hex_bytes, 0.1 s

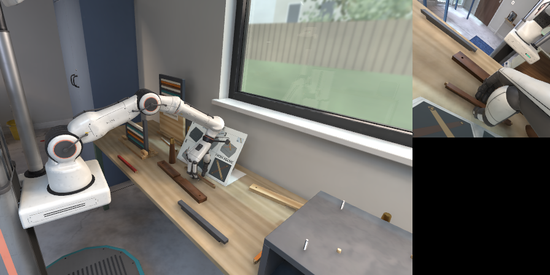R -1 678 1095, 7 100 6, -76 9 -65, 23, tips 21 44 176, 34 88 178, 8 89 178, -14 57 94, -30 55 84. Base. Camera 1461, 2 38 93, 100 -5 0

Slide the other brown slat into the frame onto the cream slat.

800800800800800800E5F80D7C07F47FF85A7FE8008617F4800800800800800800800800800
